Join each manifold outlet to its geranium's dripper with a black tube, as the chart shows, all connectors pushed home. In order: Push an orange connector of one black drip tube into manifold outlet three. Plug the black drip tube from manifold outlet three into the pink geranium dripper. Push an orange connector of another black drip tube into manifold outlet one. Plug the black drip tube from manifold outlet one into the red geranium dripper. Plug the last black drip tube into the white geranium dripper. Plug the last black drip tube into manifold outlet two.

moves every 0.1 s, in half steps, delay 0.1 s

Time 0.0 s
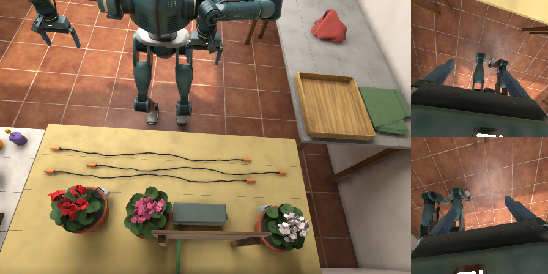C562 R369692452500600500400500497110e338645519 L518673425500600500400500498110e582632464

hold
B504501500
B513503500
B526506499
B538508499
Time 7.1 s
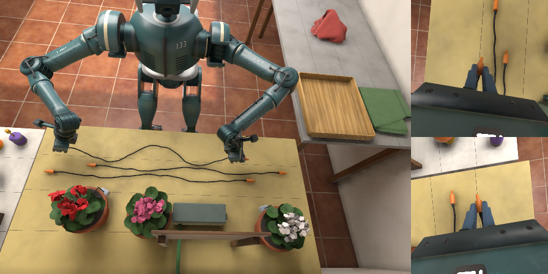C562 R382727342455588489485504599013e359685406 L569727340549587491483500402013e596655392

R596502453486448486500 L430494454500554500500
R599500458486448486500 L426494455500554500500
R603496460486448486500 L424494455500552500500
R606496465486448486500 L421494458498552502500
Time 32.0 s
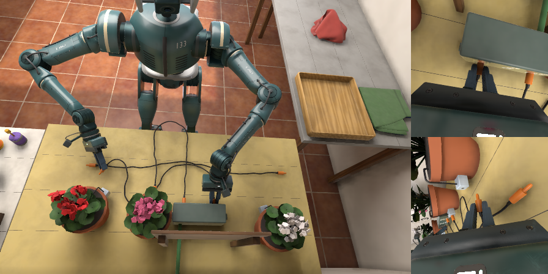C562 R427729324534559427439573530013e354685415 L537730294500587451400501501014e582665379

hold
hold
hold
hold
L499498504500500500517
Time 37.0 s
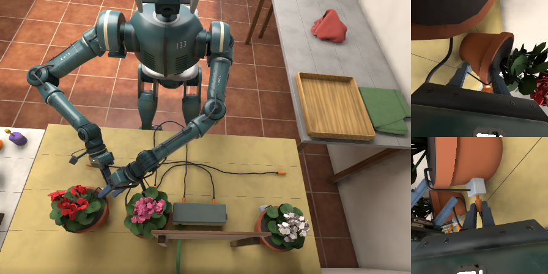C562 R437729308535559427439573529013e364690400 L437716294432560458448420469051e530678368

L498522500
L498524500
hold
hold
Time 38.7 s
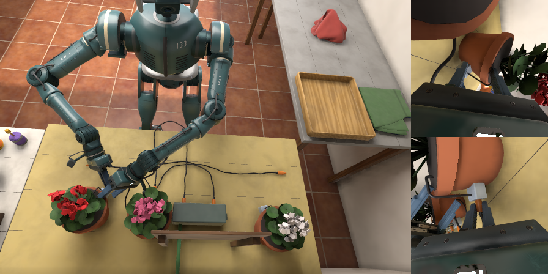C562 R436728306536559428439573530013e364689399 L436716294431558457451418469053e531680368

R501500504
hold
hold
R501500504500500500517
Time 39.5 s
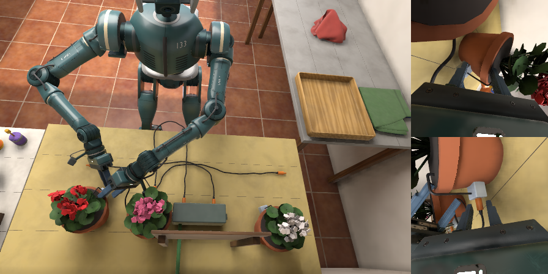C562 R436728306535559427438573529030e364690400 L436716294430558457451418470052e531680368

R489484519 L503504505
R473474534504504501500 L515490510
R453470546510512503500 L533480521e550474493
R431478547515524508500 L555470528501496496500
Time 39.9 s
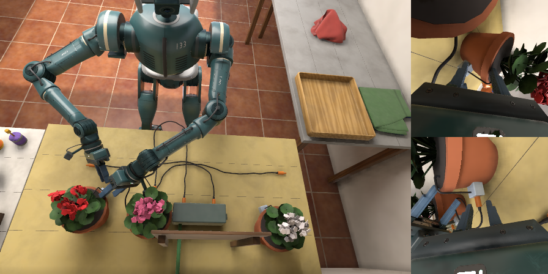C562 R432724312533560427439572532030e361687403 L438715296432560458449420468050e532679367

R416496536523536511500 L574468531503490490500
R409508529527542512500 L594484532511482481500
R407510531529544512500 L615512533516474474500
R408508537528544514500 L627532532517468468500e573460513
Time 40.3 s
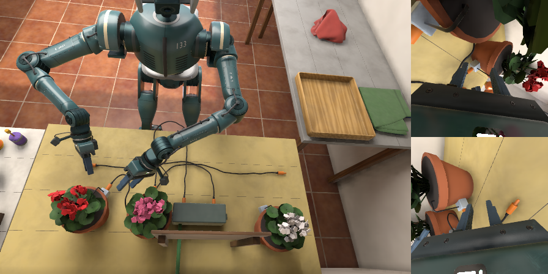C562 R411724320505575435447558562030e355681410 L459711303445570454444429457050e554669368

R409504541528544514500e497492504 L633536529517464466500e562462515
R413502546528544514500e495482503 L636534526517464466495e554468518
R414500552530544514500 L638532522519464466500e548476517
R420494553528542514500 L641524516519464466493e540478516
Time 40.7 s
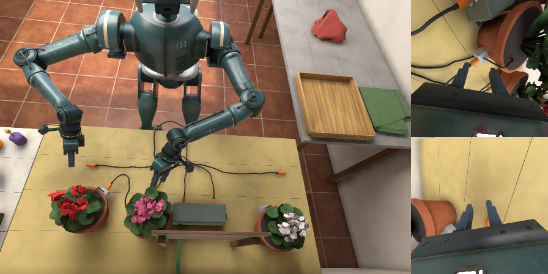C562 R394724329481585451464540584030e354678411 L484718308473584453443447437045e564663370

R428494554527540512500 L640520510519464464500e532480515
R443492546523534511500 L637516506519464464494e521478511
R461492535517524509500 L633512503517466466500e515480508
R479496521509514505500 L613508504514470472500
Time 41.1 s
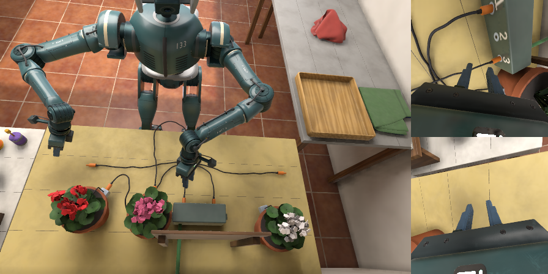C562 R380722339464590474485522596030e353676412 L514722310506592462452470418033e571659373

L580504503511478479500
L546500503508488487500
hold
L504500501500498498497
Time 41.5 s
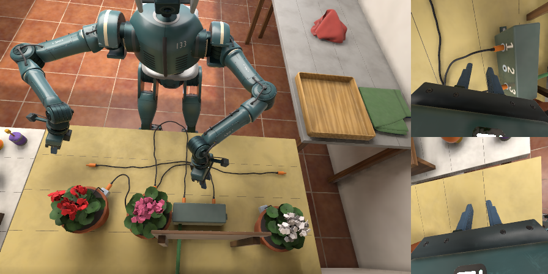C562 R378722341461590478489519598030e353675412 L529722311523593471460481410033e573657375

hold
hold
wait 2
B500502501
B502507506
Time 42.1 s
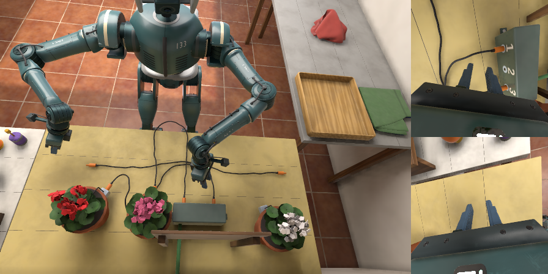C562 R378722341461590478489519597030e353675412 L529722311523593471461481410030e573657375

R500500500 B505514512
B507521518
B509526522
B510531526
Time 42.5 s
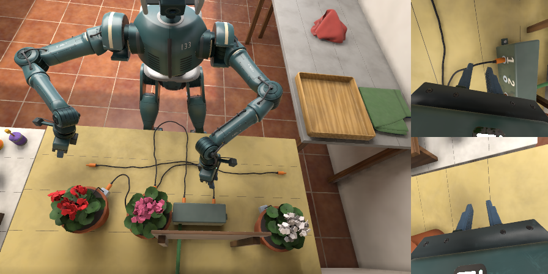C562 R387722336462590477486519597030e360675407 L539722311524593472464482409030e581657376

B511533528
B511534528
B511532527
B509529524
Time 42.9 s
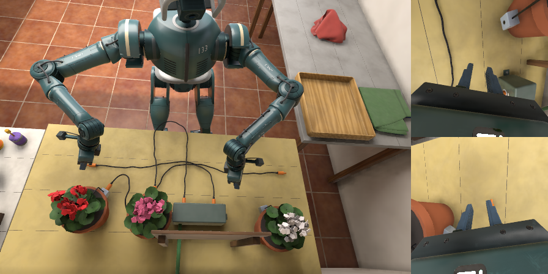C562 R415722323464590473477519595030e384675389 L568722312527593474472481406030e606657381

B508524520
B506518515
B504511510
hold
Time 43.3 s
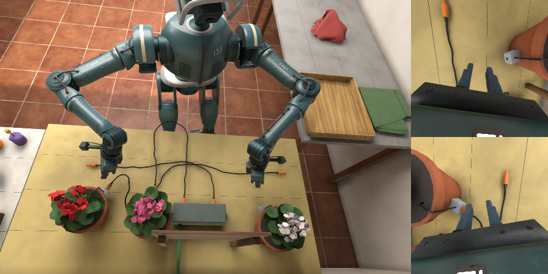C562 R431722317466590472472519594030e394675383 L584723314528593475477481404030e617657384

hold
R497500503500502500500 L501498503 B500500500
R488496511503508503500 L514498509503496497500
R477488524508516507500 L532494519506490494500
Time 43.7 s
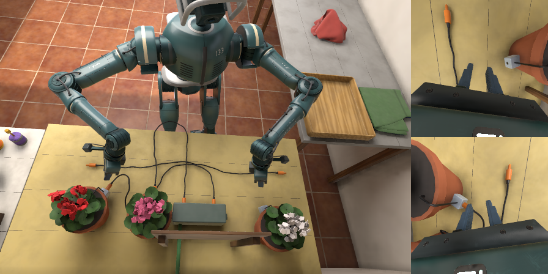C562 R432722317465590472472519594030e395675382 L587722315528593476478482404030e619657385

R460480543516526510500 L550488534511484487500
R447480558521534513500 L566484548513478481500
R447506556520534515500 L578486556516476478500e519484519
R454536543515526511500 L579496559518476479500e519488519
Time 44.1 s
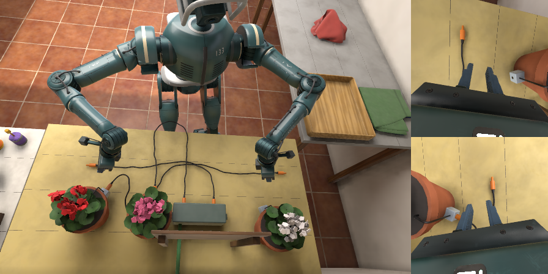C562 R423719326454588490491506599030e394674384 L599720323541591488490491401030e623655389

R468548525509514505500 L562522542511482485500
R484542509 L540546524507490492500
R496526501 L522550510
L510536501501498498500
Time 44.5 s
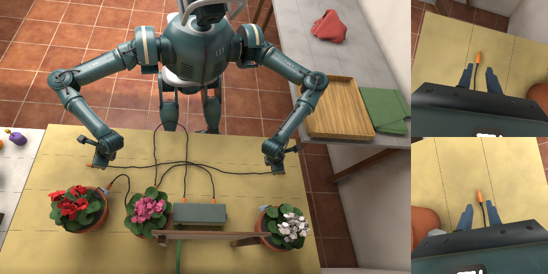C562 R418727330450587500500500600030e393675385 L610724331550587499500499400030e625656391

R500500500 L504518501
L500506500
hold
hold
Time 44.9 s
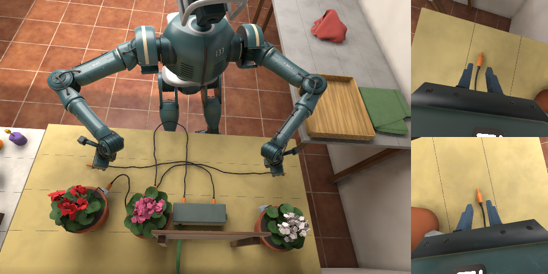C562 R418728330451587500500500600030e393676385 L611729331550586500501500400030e625659390

R494512500499500502495 L505512497500500500496
R487526500499498502491 L511526498500500500492
R483534501 L516534497
R483534501500496500500 L516532497
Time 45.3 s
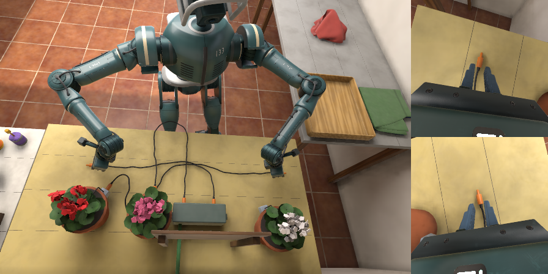C562 R416732330450587499499501600021e393676386 L613733330550586500501500400022e625660390

R485528499 L515528499
R487522500 L513522500e500502500
R489518501 L511518499e500502500
R491516501 L507514498
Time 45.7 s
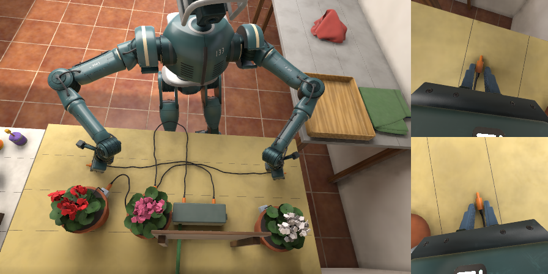C562 R413738330450587498498501600021e392677388 L616739330550586500501500400022e625663390

R494510500 L504510501
L502504501
hold
R498504499502500501478 L502504501502500501478
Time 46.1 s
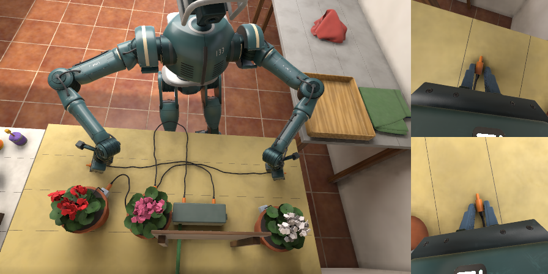C562 R412739330450587498498501600022e392677388 L617740330550586500501499400022e625664390

hold
hold
hold
hold
hold
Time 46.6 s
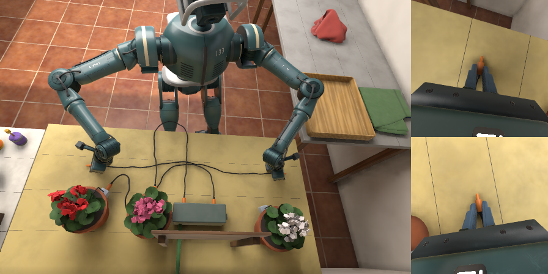C562 R412739330450587498498501600013e392677388 L617740330550587500501500400014e625664390

R503486503 L497484503
R512466502 L491464501500502500500
R529440495500494500500 L486450487492514506500
R550428490500486500500 L485454476485526512500
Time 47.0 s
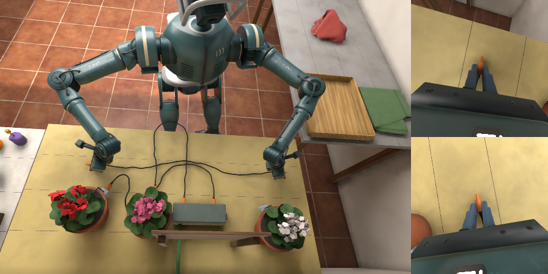C562 R414734330450586499497500600013e392676388 L615735330550587499499499400013e626662391

R576436481500472500500 L488470468480536516500
R598454472501458498500 L488488462475542517500e533492539
R612466468501452498500 L487496464475544519500
R617470466500450500500e549492436 L483496469474544521500
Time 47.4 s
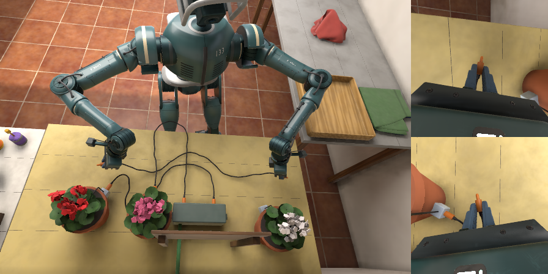C562 R431722326452587487473500596013e397676381 L612730323535590473473482406013e632659398

R620474469500448500500e551472437 L480494472474544521500
R622478472500450500500e555460438 L479494476474544521500
R623486474501450498500e562470443 L475492481474544521500
R625490475501450498500e564484448 L472490488475544519500
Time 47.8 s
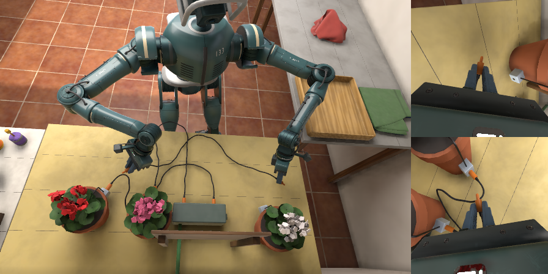C562 R457716320460586470439500579013e408672367 L608728317509585448449459425013e639661408

R626496477499452497500 L471486492475546519500
R625500481499452497500 L470488496476546521500
R622504484501454498500 L471484499476542521500
R616508487500456500500 L472486503477540518500
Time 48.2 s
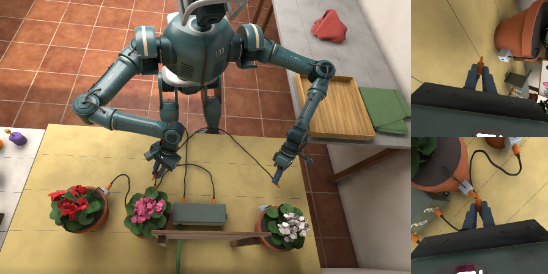C562 R484715316474587457415500552013e423670356 L602725315477573436436439454013e644664417

R618512489500456500500 L475494498478536514500
R621514491501454498500 L480508489481530513500
R621518492501456498500 L487520481489520509500
R615520492499458497500 L496528475
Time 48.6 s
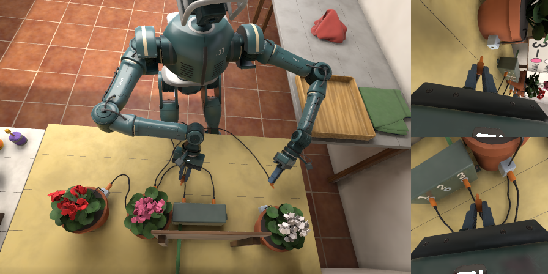C562 R510718314489587452402500522013e439671350 L597725314455560434435427479013e645670420

R586528483498468499500 L498520482
R554540472500480500500 L498510493
R525542469501490498500
R506536470
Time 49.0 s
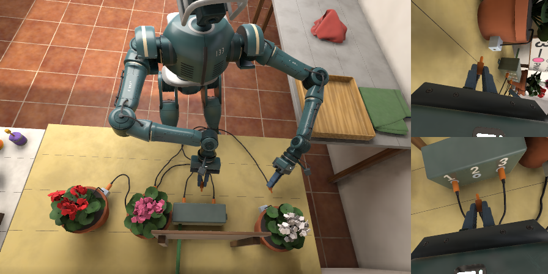C562 R527725310499587450400499501013e452673348 L597729311453559434435427481013e643675417

R498522480
hold
hold
hold
hold
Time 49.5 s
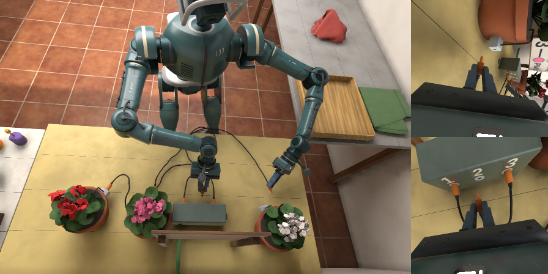C562 R527729306500587450400500500013e454676348 L597729311453559434435427481013e643675417

R498500499
hold
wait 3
R491502489
R483502475500498500500
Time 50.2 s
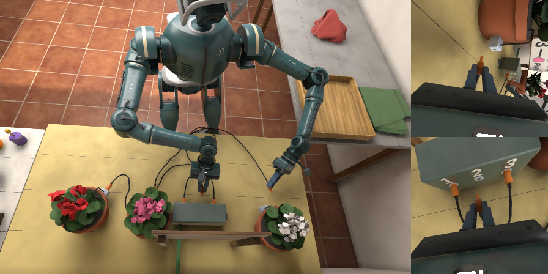C562 R527729306500587450400500500013e453676348 L597729311453559434435427481013e643675417

R484502473
R491500478
R495500484
R496500486
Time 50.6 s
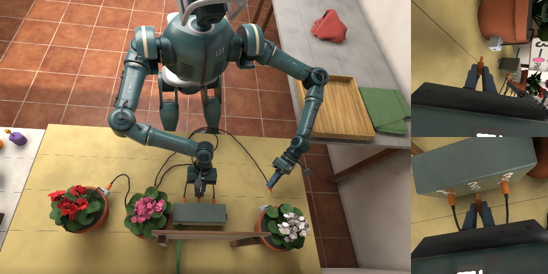C562 R524729300500587450400500500013e452675348 L597729311453559434435427481013e643675417

R500500487
R500500487
R500500487
R500500487
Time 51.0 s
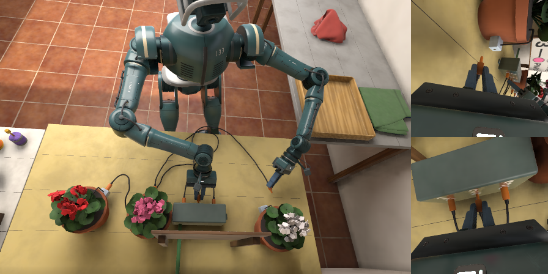C562 R524729298501587450400500500013e452675348 L597729311453559434435427481013e643675417

hold
L500500500
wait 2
R498500489
R497500484
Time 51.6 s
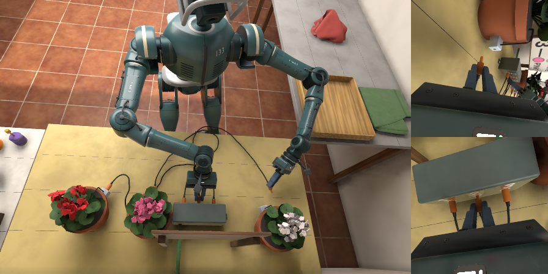C562 R524729297501587451400501499013e453675348 L597729311453559434435427481013e643675417

R498500480
R497500478
R498500476
R496502473
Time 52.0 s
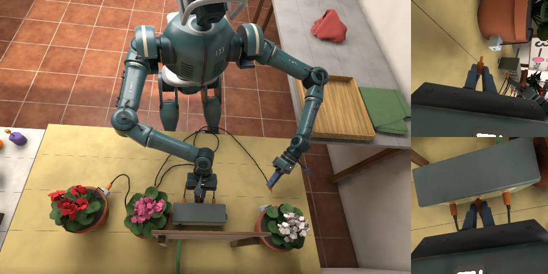C562 R524729295501587451400500499013e454675348 L597728311453559434435427481013e643675417

R496500480
R497500478496500501500
hold
hold
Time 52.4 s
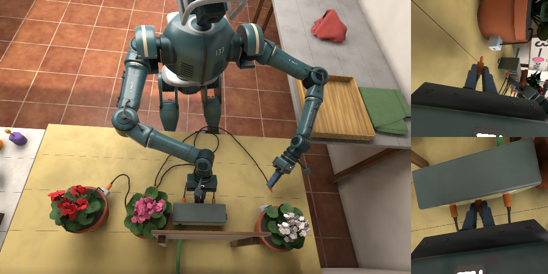C562 R524729295500588453400500499013e454675348 L597728312453559434435427481013e643675417

R497500484
R497500490
R497500497
R497500501
R499500504
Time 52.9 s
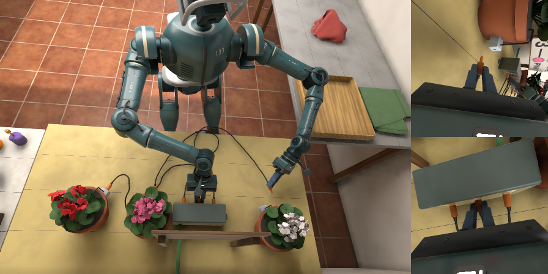C562 R524729295500587451400500499013e454675348 L597729311453559434435427481013e643675417

hold
hold
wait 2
R499500504500500500517
hold
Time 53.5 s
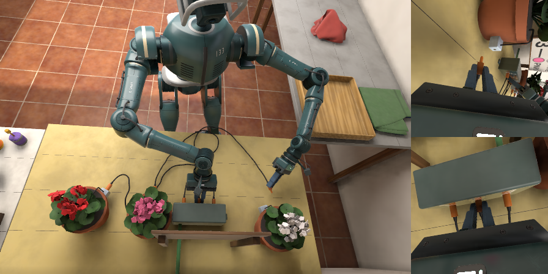C562 R524729295501587450400500499013e453675348 L597729311453559434435427481013e643675417

hold
hold
R500500500
hold
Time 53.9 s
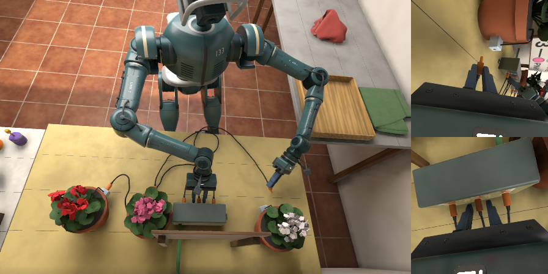C562 R524729295501587450400500499030e453675348 L597729311453559434435427481013e643675417

R501492504
R500478513
R508460520501502496500
R525446527503506486500
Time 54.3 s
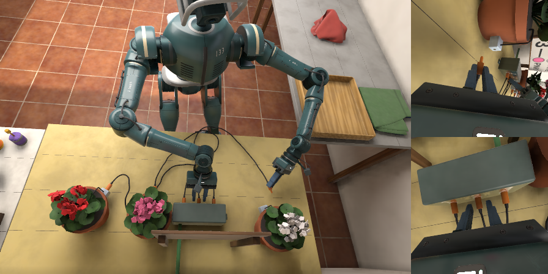C562 R524726297501587450400501499030e452674348 L597729311453559434435427481013e643675417

R545450522504512476505
R564468509504516463500
R577482497504518457504
R579486491505520455500
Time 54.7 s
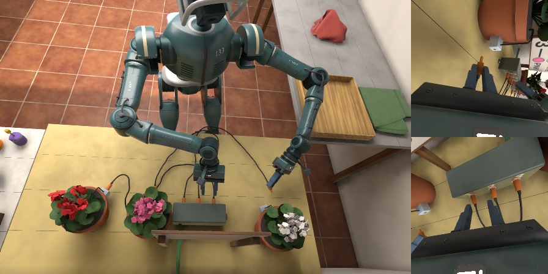C562 R537716300517586452404526511039e455673348 L597729311453559434435427481013e643675417

R580482489505520455503 L495498496
R576478488505518453500 L484498490
R575474485505518453503 L475500487
R573472483505520455500 L474500485e491490478
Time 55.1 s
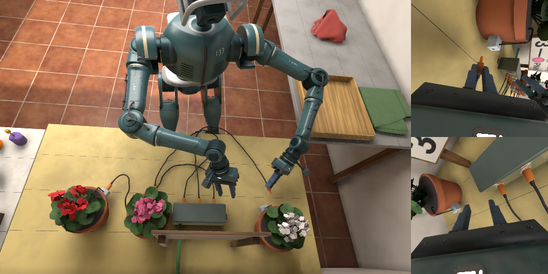C562 R552712298536580452418552524045e460677348 L595728310453559435435427481013e643675416

R573470483503520454504 L472498484
R570470479503518454500 L472498484
R565476476503516459500 L471500486
R561490470503514467500 L472498484
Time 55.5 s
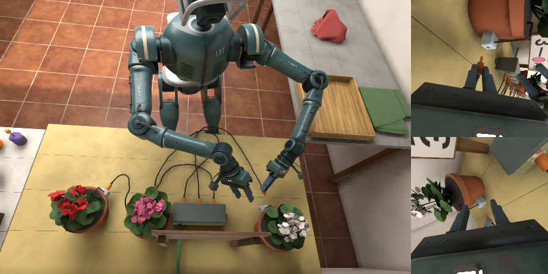C562 R568706294554567449443574537048e467681349 L588728307453559435435427481013e640673411

R549506472501510479500 L472498484
R534518476 L475500487
R518518485 L482500492
R506510494
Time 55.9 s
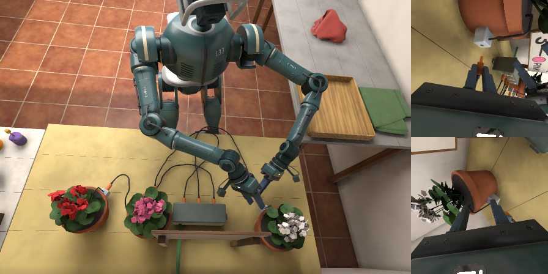C562 R578708288559560447455580541048e478683351 L582728303453559435435427481013e637672405

hold
R500500500
L500500500
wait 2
L507506492
L514510484498502499500
